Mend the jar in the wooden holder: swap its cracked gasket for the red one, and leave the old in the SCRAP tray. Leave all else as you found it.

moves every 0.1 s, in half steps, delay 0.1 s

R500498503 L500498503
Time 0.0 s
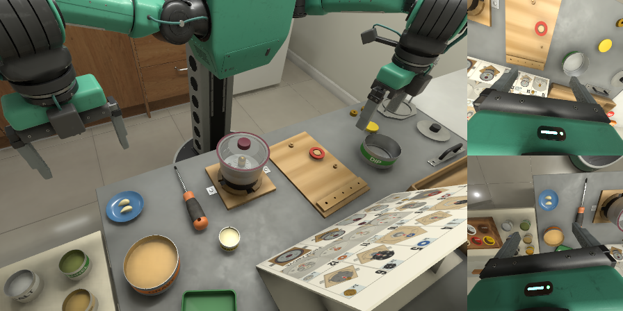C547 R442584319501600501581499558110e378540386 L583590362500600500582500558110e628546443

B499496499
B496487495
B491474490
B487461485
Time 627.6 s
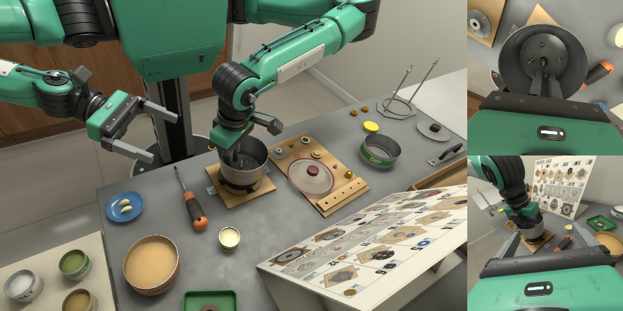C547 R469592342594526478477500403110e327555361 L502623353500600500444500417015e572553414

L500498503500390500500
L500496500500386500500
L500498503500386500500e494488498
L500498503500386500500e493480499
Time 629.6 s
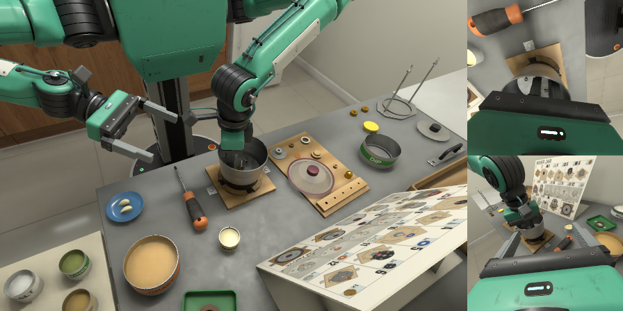C547 R469592342594526478477500403110e327554361 L501625354500600500498500600015e562531415

hold
L500498503500502500485
hold
L500498503500500500500
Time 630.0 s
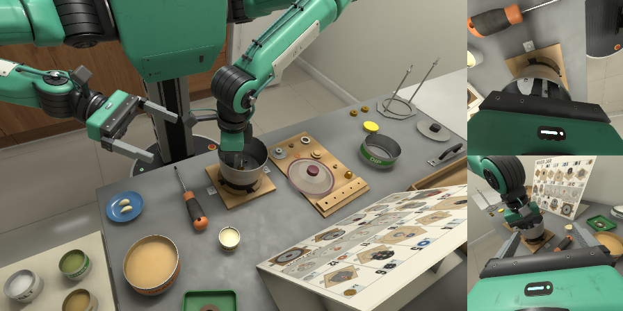C547 R469592342594526478477500403110e327555361 L501625354500600500499500600011e562532415

hold
L502498501500508500500
L502498501500546500500e505512497
L502498501500588500500
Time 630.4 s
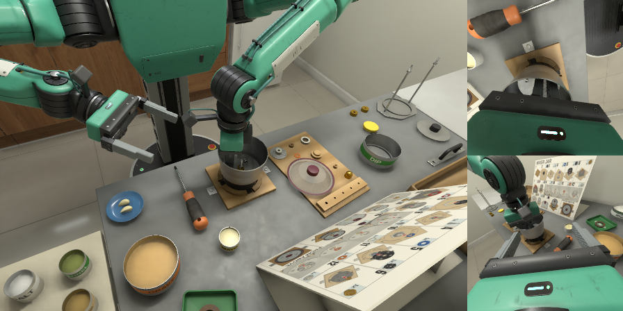C547 R469592342594526478477500403110e327555361 L501625354500600500505500600008e562532414

L502498504500610500500e517532496
L502498504500614500500
L500498503500614500500e514532496
L500498503500614500500
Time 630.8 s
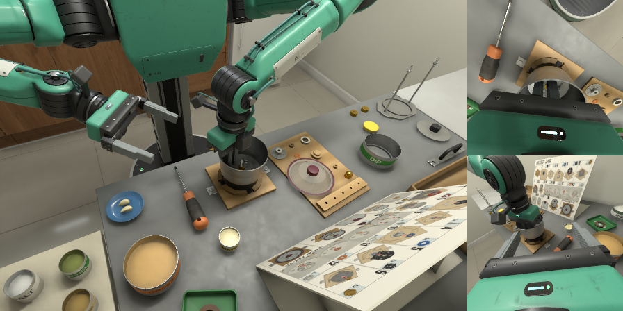C547 R469592342594526478477500403110e327554360 L501625354500600500567500574008e565537414

L500498503500614500500e511528496
L502500501498614499500
L502500501497616500500e507522498
L502498501497616500500
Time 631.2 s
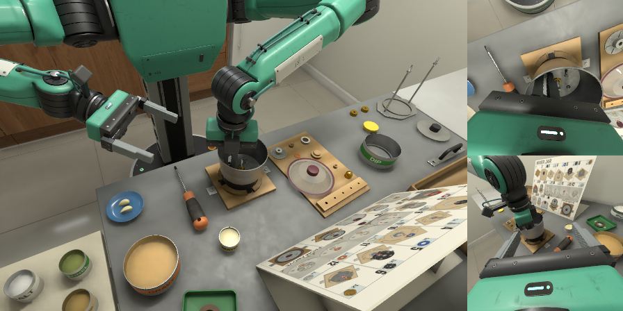C547 R469592342594526478477500403110e327554360 L501625354499600501600501490008e568544414

L502498501497614500500
L503498503498614499500e505520497
L504500501497616497500
L504500501497616497500e503516497
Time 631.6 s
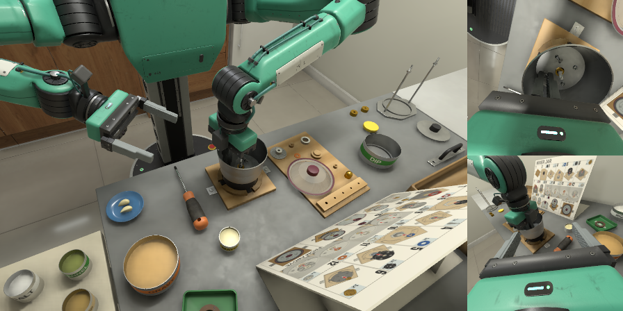C547 R469592342594526478477500403110e327554361 L501625354499600501559502420008e570549414

L503500503497616497500
L503500500496616499500e501512498
L502500501497614500500
L502498501498608499500
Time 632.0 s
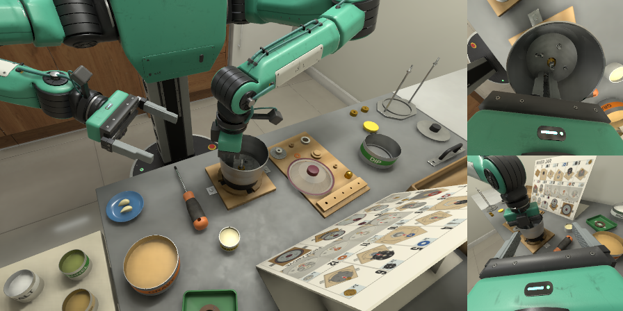C547 R469592342594526478477500403110e327555361 L501625354500600501479501402008e571552413

L502498501498568499500
L502498501500526500500
hold
hold
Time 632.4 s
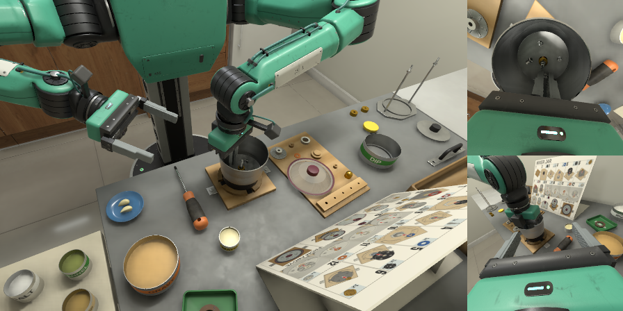C547 R469592342594526478477500403110e327555361 L501625354500600501442501419008e572555413

L503498503500498500510
L503498503500498500507
hold
hold
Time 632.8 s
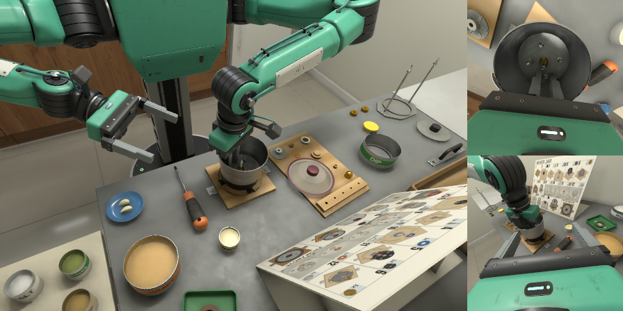C547 R469592342594526478477500403110e327555361 L502625354500600501442501419017e572555413

L500496503
L502488501e499488502
L504480501499492502500
L503482503497454500500
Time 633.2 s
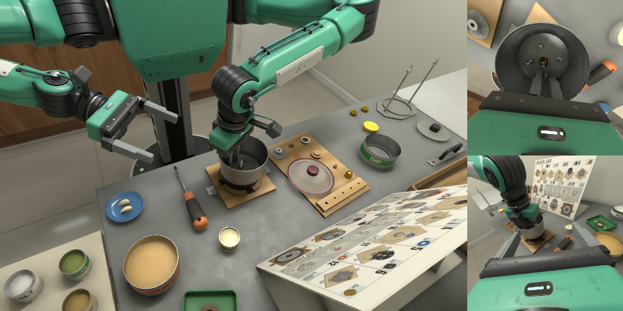C547 R469592342594526478477500403110e327555361 L502624353500600501442501418015e572554413

L502492504500412500500
L500498503500390500500e493482499
L500498503500386500500
L500496503500386500500e493480499
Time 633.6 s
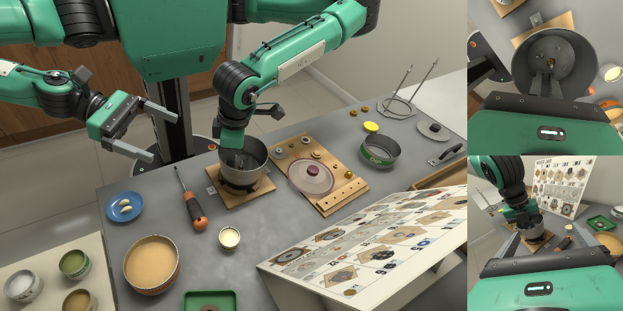C547 R469592342594526478477500403110e327555361 L502622353500600500502500400015e571550414

L500498503500386500500
L502498501500384500500e490478499
L500498503500386500500
L500498503500386500500
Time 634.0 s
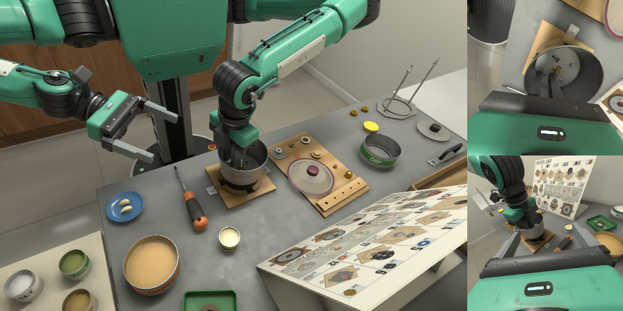C547 R469592342594526478477500403110e327555360 L502622353500600500576500435015e570546414

L499498502499386502500e490480499
L502498501500384500500
L500498503500386500500e487474500
L500498503500386500500
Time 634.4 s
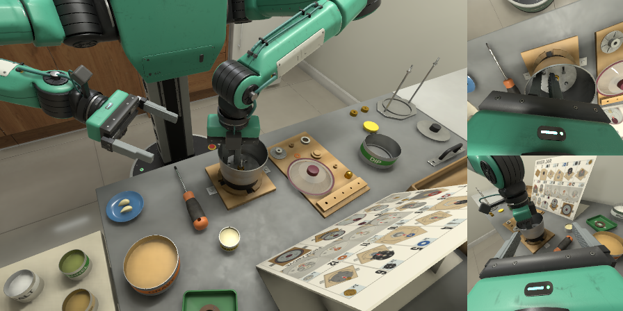C547 R469592342594526478477500403110e327554361 L502622353500600500599500513015e568541415

L500498503499386502500e486474501
L500498503500384500500
L500498503500386500500e479470500
L500498503500386500500
